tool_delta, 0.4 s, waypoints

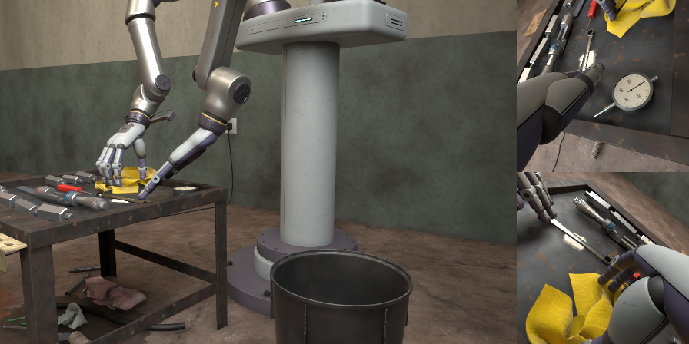R -338 185 1062, 5 100 -3, -45 -1 -89, 81, tips 17 3 136, 27 100 138, 5 100 138, -16 100 134. L -139 194 902, 18 98 1, 98 -18 5, 34, tips 61 -114 82, 33 -159 106, 5 -170 111, -22 -160 106. Camera 211, 0 15 99, 100 0 0

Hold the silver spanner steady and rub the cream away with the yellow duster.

R501499502500500500499t500501501i500500500m500500500r500499500 L500499501501500499501t502500500i500500500m500501500r500500500
